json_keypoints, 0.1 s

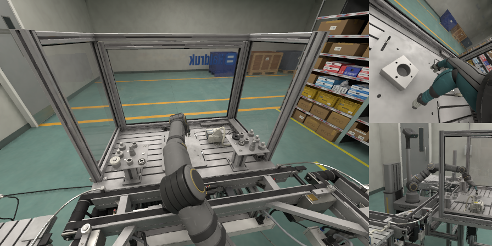R 636 49 75, 0 0 -100, 87 -50 0, 81, tips 13 -10 103, 18 89 104, 3 89 105. Base. Camera 29 145 571, 84 -13 -53, -16 -99 0
{"arm": {"points": [635.5, 48.8, 194.7, 592.2, 73.6, 74.5, 679.4, 23.5, 74.8], "thumb": [12.6, -10.3, 103.3], "index": [17.8, 89.0, 104.3], "middle": [3.4, 89.5, 105.3]}, "base": [0.0, 0.0, 0.000]}

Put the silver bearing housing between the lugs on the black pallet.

{"arm": {"points": [637.6, 52.9, 195.5, 594.4, 77.7, 75.3, 681.6, 27.7, 75.6], "thumb": [12.6, -10.2, 103.3]}}
